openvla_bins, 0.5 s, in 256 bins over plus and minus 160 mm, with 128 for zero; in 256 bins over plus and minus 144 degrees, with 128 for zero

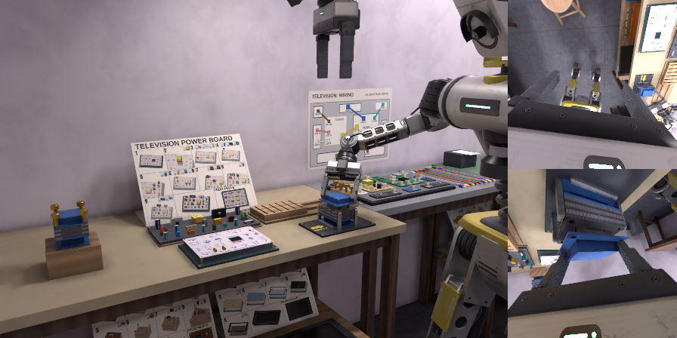R 273 86 1376, -30 82 -49, 91 8 -42, 88. L 152 -186 813, 2 98 22, -19 -21 96, 110. Base. Camera 489, -2 -98 -22

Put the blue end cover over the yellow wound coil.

129 138 130 128 128 128 180 128 128 128 128 128 128 255 128 128 128
